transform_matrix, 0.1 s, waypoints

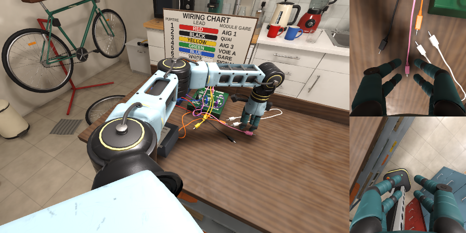R 396 -285 195, 0 0 -100, -23 -97 0, 25, tips 19 -20 131, 19 20 131, -19 20 131, -19 -20 131. L 540 371 53, 0 0 -100, 70 71 0, 24, tips 19 20 131, 19 -20 131, -19 -21 131, -19 20 131. Base. Head 66 44. Camera 87 76 528, 29 66 -69, 92 -40 0
right matrix: 0.974 -0.228 0.000 0.396 -0.228 -0.974 0.001 -0.285 0.000 0.000 -1.000 0.195; gripper: 0.025; thumb: 0.019 -0.020 0.131; index: 0.019 0.020 0.131; middle: -0.019 0.020 0.131; ring: -0.019 -0.020 0.131
left matrix: -0.712 0.702 0.001 0.540 0.702 0.712 0.003 0.371 0.001 0.003 -1.000 0.053; gripper: 0.024; thumb: 0.019 0.020 0.131; index: 0.019 -0.020 0.131; middle: -0.019 -0.021 0.131; ring: -0.019 0.020 0.131
base: 0.000 0.000 0.000
head: 1.156 0.760

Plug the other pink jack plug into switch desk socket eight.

right matrix: 0.974 -0.229 0.006 0.397 -0.229 -0.974 0.004 -0.285 0.005 -0.006 -1.000 0.195; thumb: 0.019 -0.021 0.131; index: 0.019 0.021 0.130; middle: -0.019 0.021 0.131; ring: -0.019 -0.021 0.131
left matrix: -0.712 0.702 0.001 0.540 0.702 0.712 0.003 0.372 0.001 0.003 -1.000 0.050; gripper: 0.025; thumb: 0.019 0.021 0.132; ring: -0.019 0.021 0.131
head: 1.154 0.760
